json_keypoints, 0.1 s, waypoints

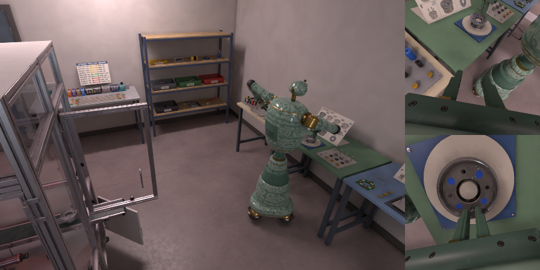R 431 2 936, 0 0 -100, 100 -2 0, 12. L 183 463 1078, 39 -66 -65, -86 -51 0, 40. Base. Camera -1528 -1557 2198, 35 80 -49, 92 -40 0
{"right": {"points": [431.2, 2.6, 1055.6, 415.1, 2.7, 935.6, 447.3, 2.0, 935.6]}, "left": {"points": [136.9, 542.0, 1156.1, 157.3, 447.8, 1078.5, 209.0, 478.1, 1078.5]}, "base": [0.0, 0.0, 0.000]}

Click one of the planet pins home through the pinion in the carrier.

{"right": {"points": [430.3, 2.5, 1050.8, 420.2, 3.7, 930.8, 440.2, 3.3, 930.8]}, "left": {"points": [138.1, 542.8, 1155.8, 158.1, 447.6, 1079.4, 210.0, 477.5, 1079.2]}, "base": [0.2, 0.1, 0.001]}
